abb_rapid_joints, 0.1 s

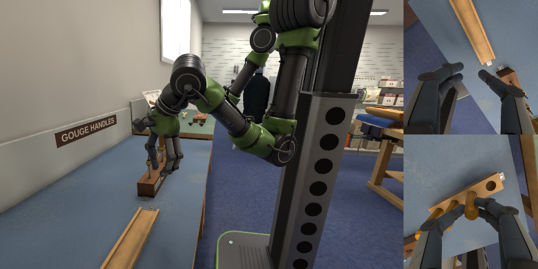R joints 20 21 87 41 -102 104, 589 -328 886, 0 0 -100, -38 -92 0, 14, tips 0 -16 144, 12 14 146, -12 15 146. L joints 33 -2 132 36 -104 128, 411 368 968, 5 8 -100, 83 -56 0, 27, tips 0 23 146, 12 -21 147, -12 -21 147. Torso joints 634. Base. Camera 272 802 1185, 8 -96 -28, -99 -10 4
T_ROB_R: MoveAbsJ [19.7,21.3,86.8,40.8,-101.8,103.8], vmax, fine, tool0;
T_ROB_R: g_MoveTo 14.0;
T_ROB_R: Set_thumb [0.0,-16.5,144.2];
T_ROB_R: Set_index [11.5,14.2,146.2];
T_ROB_R: Set_middle [-11.5,15.1,146.0];
T_ROB_L: MoveAbsJ [33.3,-2.2,132.3,35.9,-104.5,128.1], vmax, fine, tool0;
T_ROB_L: g_MoveTo 26.8;
T_ROB_L: Set_thumb [0.0,22.6,145.6];
T_ROB_L: Set_index [11.5,-21.1,146.6];
T_ROB_L: Set_middle [-11.5,-21.4,146.8];
Set_torso [633.9];
Set_base [0.0,0.0,0.0];

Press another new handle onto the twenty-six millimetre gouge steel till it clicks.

T_ROB_R: MoveAbsJ [19.7,21.4,87.3,40.9,-102.2,104.1], vmax, fine, tool0;
T_ROB_R: g_MoveTo 0.0;
T_ROB_R: Set_thumb [0.0,12.1,128.5];
T_ROB_R: Set_index [11.5,-8.8,134.9];
T_ROB_R: Set_middle [-11.5,-6.2,135.7];
T_ROB_L: g_MoveTo 27.1;
T_ROB_L: Set_thumb [0.0,22.7,145.6];
T_ROB_L: Set_index [11.5,-21.7,146.6];
T_ROB_L: Set_middle [-11.5,-21.8,146.7];
Set_base [0.0,-0.2,0.0];
